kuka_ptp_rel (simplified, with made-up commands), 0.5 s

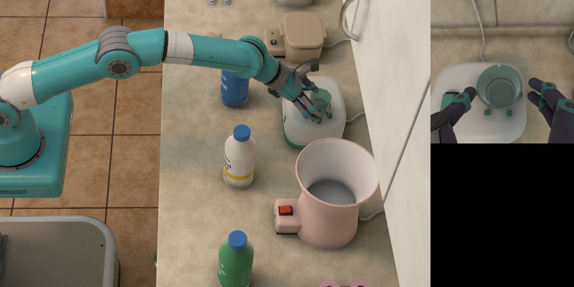R joints -3 58 45 -8 34 81, 758 37 129, 74 4 -67, 6 -100 0, 63, tips 0 -40 122, 10 39 123, -10 38 123. Torso joints 524. Camera 472 -1030 1343, 3 62 -79, 100 -2 3

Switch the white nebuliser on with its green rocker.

PTP_REL {A1 -0.71, A2 -11.83, A3 14.17, A4 9.69, A5 -3.03, A6 -10.85}
GRIP(63.9)
